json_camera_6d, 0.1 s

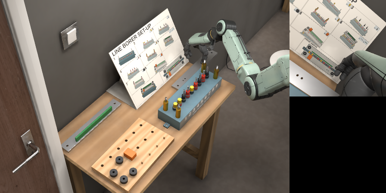R 249 -189 2005, 0 68 73, -78 -45 43, 57, tips 20 18 149, 31 94 150, 8 94 150, -13 48 79. Base. Camera 1426, 0 -68 -73
{"arm": {"position": [0.249, -0.189, 2.005], "rotation": [-0.622, 0.576, -0.530, -0.783, -0.454, 0.426], "gripper": 0.057, "thumb": [0.020, 0.018, 0.149], "index": [0.031, 0.094, 0.150], "middle": [0.008, 0.094, 0.150], "ring": [-0.013, 0.048, 0.079]}, "base": [0.000, 0.000, 0.000]}

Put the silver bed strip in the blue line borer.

{"arm": {"position": [0.253, -0.164, 2.036], "rotation": [-0.624, 0.577, -0.527, -0.782, -0.457, 0.424], "gripper": 0.058, "thumb": [0.019, 0.018, 0.149], "index": [0.031, 0.094, 0.150], "middle": [0.008, 0.094, 0.150], "ring": [-0.013, 0.048, 0.080]}, "base": [0.000, 0.000, 0.000]}
